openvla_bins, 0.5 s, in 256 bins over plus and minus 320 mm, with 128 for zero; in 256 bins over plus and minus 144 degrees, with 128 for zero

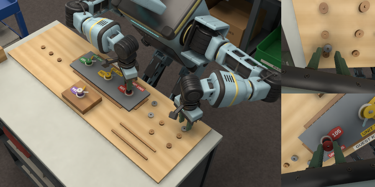R -53 -38 1373, 0 64 77, -35 -72 60, 25. L 172 116 1273, 0 64 76, -52 -65 55, 34. Base. Camera 1097, 0 -65 -76

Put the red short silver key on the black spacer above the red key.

129 129 128 128 129 129 40 128 128 128 128 128 128 80 128 128 128
